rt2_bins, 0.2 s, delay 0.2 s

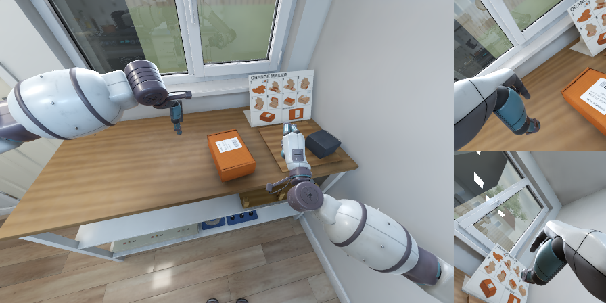R 624 -228 220, 93 -13 -33, 34 9 93, 31, tips 21 23 153, 22 93 154, 9 54 93. L 682 201 225, 1 -1 -100, -99 -13 0, 38, tips 21 -18 154, 21 -98 155, 9 -54 93. Base. Head 0 48. Camera 171 1 621, 67 0 -74, 0 -100 0

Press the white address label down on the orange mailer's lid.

0 128 128 128 128 128 128 190 128 128 128 128 128 128 128 128 128 128 128 128 128 128 128 173 128 128 128 128 128 128 128 128 128 128 128 128 128 128
